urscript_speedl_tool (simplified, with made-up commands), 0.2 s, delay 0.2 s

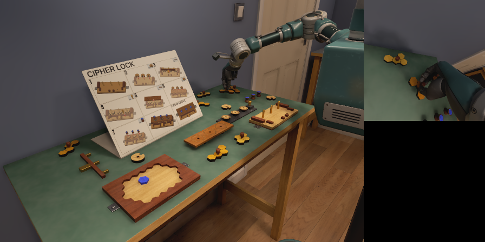R 213 403 1202, 0 100 -2, -14 2 99, 8, tips 15 35 124, 24 58 125, 6 59 125, -10 41 64, -21 39 58. Base. Camera 461, -1 44 90, 100 3 0

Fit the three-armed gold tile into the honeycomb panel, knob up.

speedl(in_tool([-0.080, -0.116, -0.156, 0.00, 0.00, 0.00]), a=5)
rq_move(239)
set_thumb([0.000, 0.000, 0.000])
set_index([0.000, 0.000, 0.000])
set_middle([0.000, 0.000, 0.000])
set_ring([0.000, 0.000, 0.000])
set_little([0.000, 0.000, 0.000])
set_base([0.000, 0.000, 0.00])
